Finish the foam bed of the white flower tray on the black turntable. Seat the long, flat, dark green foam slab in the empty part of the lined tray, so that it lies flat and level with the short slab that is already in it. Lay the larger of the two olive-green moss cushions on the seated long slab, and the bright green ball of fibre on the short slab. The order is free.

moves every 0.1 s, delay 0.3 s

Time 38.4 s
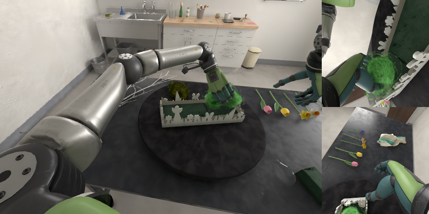C544 R620586353477588540588537470078t515500625i521593626m504593625r487594622l473595607e599545257 L568609370564577504509487599047t516490625i521427626m504428625r487432622l472432609e472562349

hold
hold
Li500502500m500500501
Lt499503500i500492500m500491501r500491501l499490500
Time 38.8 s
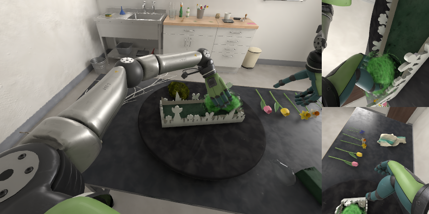C544 R620586353477588540588537470078t515500625i521593626m504593625r487594622l473595607e599545257 L568614370564577504509487599047t516490625i521427626m504428625r487432622l472432609e472564349

Lt499517498i500475499m500474500r500476501l499475498
Lt500526495i500467495m500469498r501463497l497464492
Lt500521495i500471494m500470495r501471496l500472490
Lt500514496m500483496r501482496l502485492
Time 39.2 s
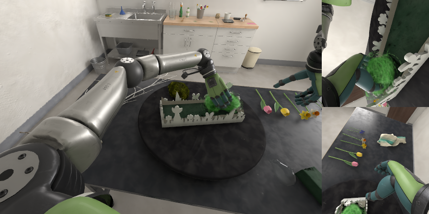C544 R620586353477588540588537470078t515500625i521593626m504593625r487594622l473595607e599545257 L568614370564577504509487599051t515491625i521424626m504425626r487430623l472430609e472564349

Lt500505499i500495499r500490497l502494496
Lt500501500r500495498l500494496
Ll500496497
Li500501500l500499499
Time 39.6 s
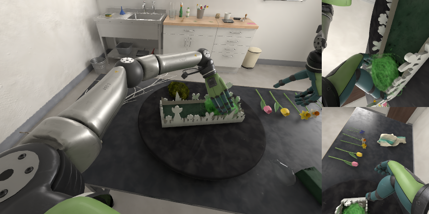C544 R620586353477588540588537470078t515500625i521593626m504593625r487594622l473595607e599545257 L568614369564577504509487599096t515518620i521387621m504389622r488392620l472395602e472564349

hold
hold
hold
hold
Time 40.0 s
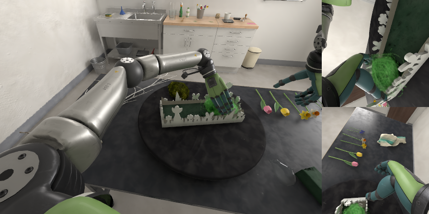C544 R620586353477588540588537470078t515500625i521593626m504593625r487594622l473595607e599545257 L568614370564577504509487599096t515519620i521388621m504387622r488387618l472390598e472564349

hold
hold
L500499500
hold
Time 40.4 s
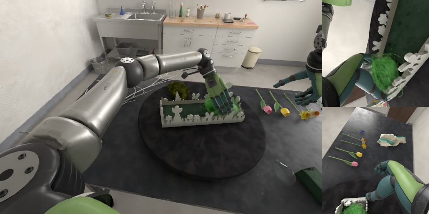C544 R620586353477588540588537470078t515500625i521593626m504593625r487594622l473595607e599545257 L568614370564577504509487599096t515519620i521388621m504387622r488387618l472390598e472564349

L499499500
L498495500
L495490500
L492485499
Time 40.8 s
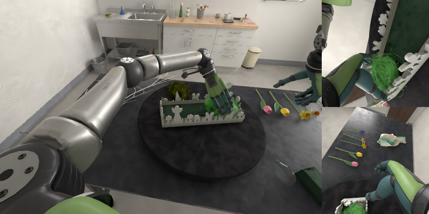C544 R620586353477588540588537470078t515500625i521593626m504593625r487594622l473595607e599545257 L568614370564577504509487599096t515519620i521388621m504387622r488387618l472390598e472564349

L489481499
L487475499
L487470499
L490472499
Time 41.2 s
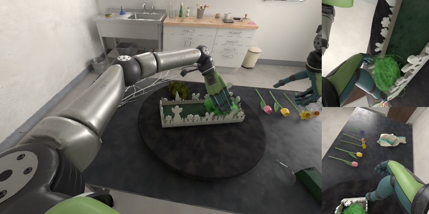C544 R620586353477588540588537470078t515500625i521593626m504593625r487594622l473595607e599545257 L566610369564577504509487599096t515519620i521388621m504387622r488387618l472390598e470562349

L494477499
L498487499
hold
hold
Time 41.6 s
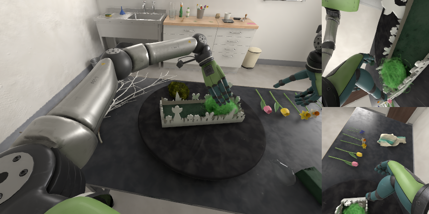C544 R620586353477588540588537470078t515500625i521593626m504593625r487594622l473595607e599545257 L561598369564577504509487599096t515519620i521388621m504387622r488387618l472390598e464557350

hold
L497500504502502503500t500502499i500498499m500498499r500498499l500498498
L495501508504505505500t500506496i500492495m500492495r500492495l500493494
L492501511506509507500t501509494i500492494m500492494r500492495l500492493
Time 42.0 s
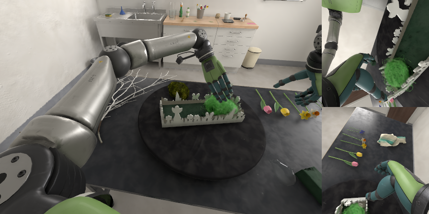C544 R620586353477588540588537470078t515500625i521593626m504593625r487594622l473595607e599545257 L560595369564577504509487599096t515519620i521388621m504387622r488387618l472390598e463555350

L490502514507511510500t502507495r500494496l500495496
L489501515508512512500t499503498l500498498
L488501516509512512500t499501499r500499499
L488501516509512512500
